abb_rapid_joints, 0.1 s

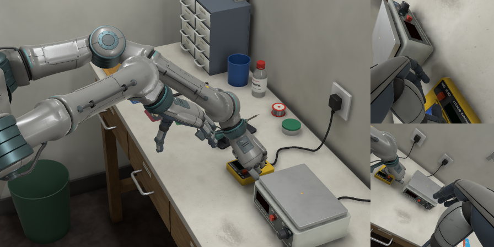R joints 140 28 59 103 86 63 -145, 543 0 319, 0 0 -100, 95 32 0, 93, tips 15 -10 122, 21 103 119, 4 105 123, -13 105 119, -28 101 98. L joints 97 29 48 56 -48 -39 -39, 716 244 33, 18 39 -90, -55 80 24, 23, tips 16 -19 106, 16 -78 105, 6 -36 87, -9 -32 78, -18 -32 70. Torso joints 805. Camera 563 -1080 1148, -1 81 -58, 100 2 0
T_ROB_R: MoveAbsJ [139.7,28.2,58.8,102.7,85.9,62.5,-145.5], vmax, fine, tool0;
T_ROB_R: g_MoveTo 93.1;
T_ROB_R: Set_thumb [14.8,-9.7,122.0];
T_ROB_R: Set_index [21.3,103.4,119.1];
T_ROB_R: Set_middle [3.9,105.1,122.9];
T_ROB_R: Set_ring [-12.6,105.4,119.5];
T_ROB_R: Set_little [-28.4,101.5,98.4];
T_ROB_L: MoveAbsJ [97.5,28.8,48.2,55.8,-48.4,-38.7,-39.3], vmax, fine, tool0;
T_ROB_L: g_MoveTo 23.1;
T_ROB_L: Set_thumb [15.8,-18.9,106.2];
T_ROB_L: Set_index [16.4,-77.6,105.3];
T_ROB_L: Set_middle [6.4,-36.4,87.0];
T_ROB_L: Set_ring [-8.7,-31.6,78.2];
T_ROB_L: Set_little [-18.1,-32.2,70.0];
Set_torso [804.9];

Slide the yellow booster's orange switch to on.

T_ROB_L: MoveAbsJ [97.4,28.7,48.1,55.7,-48.5,-38.8,-39.8], vmax, fine, tool0;
T_ROB_L: g_MoveTo 23.3;
T_ROB_L: Set_thumb [15.9,-19.4,106.3];
T_ROB_L: Set_index [16.0,-77.7,105.7];
T_ROB_L: Set_middle [5.7,-36.4,86.5];
T_ROB_L: Set_ring [-8.9,-30.9,76.8];
T_ROB_L: Set_little [-17.8,-32.4,70.6];
